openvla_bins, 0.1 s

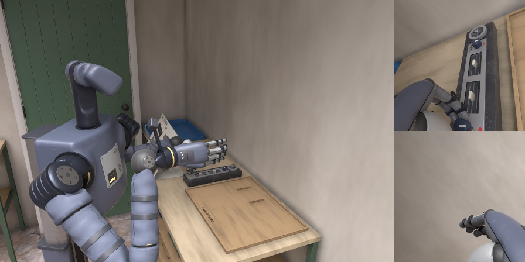R 28 36 948, 37 -19 91, 93 2 -37, 96, tips 15 -12 123, 21 106 124, 4 106 125, -13 107 122, -28 104 102. L -31 219 1682, 0 94 34, -59 28 -76, 15, tips 15 -30 125, 24 -57 125, 5 -62 125, -10 -42 56, -22 -42 51. Base. Camera 871, 0 -94 -35

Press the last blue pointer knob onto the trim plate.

128 128 128 128 128 128 255 128 128 128 128 128 128 128 128 128 128 128 128 128 128 128 128 128 129 128 128 128 1 128 128 128 128 128 128 128 128 128 128 128 128 128 128 128 128 128 128
